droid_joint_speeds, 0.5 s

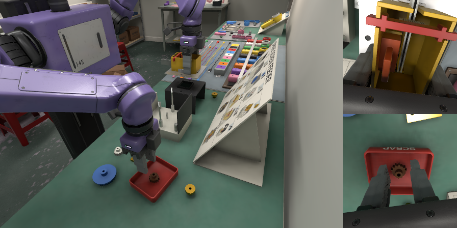R joints 114 51 56 103 -54 -86 70, 509 -251 838, 1 0 -100, 0 100 0, 32. L joints 147 19 33 103 -17 -72 61, 485 141 947, 0 0 -100, 0 100 0, 64. Torso joints 661. Base. Camera 729 -513 1244, -37 71 -60, 90 43 -5

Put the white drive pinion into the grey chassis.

[0.24, 0.30, -0.12, 0.76, -0.14, -0.06, 0.50, 0.66, 0.00, 0.00, 0.00, 0.00, 0.00, 0.00, 0.00, 0.42, 0.000, 0.000, 0.000, 0.000]
